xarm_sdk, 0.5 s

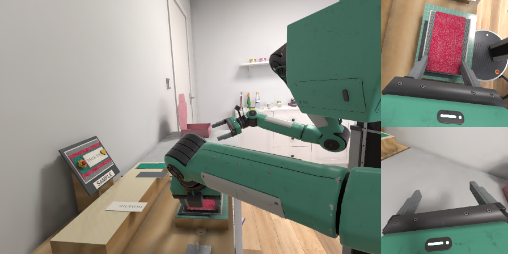R 288 -540 106, 94 -17 -28, -5 -92 38, 110. L 523 25 50, -21 -53 -82, -93 37 1, 74. Base. Camera 631 518 354, -18 -96 -19, -98 20 -7
right.set_servo_cartesian([288.3, -539.5, 105.6, 126.5, -61.5, 46.9])
right.set_gripper_position(850)
left.set_servo_cartesian([523.0, 24.7, 49.7, 179.6, -34.7, -111.4])
left.set_gripper_position(569)
base.move(0.0, 0.0, 0.0)

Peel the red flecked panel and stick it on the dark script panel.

right.set_servo_cartesian([288.4, -539.6, 105.6, 126.4, -61.5, 47.0])
left.set_servo_cartesian([521.6, 24.0, 53.0, 179.6, -34.7, -111.3])
left.set_gripper_position(685)
base.move(0.0, 0.1, 0.0)
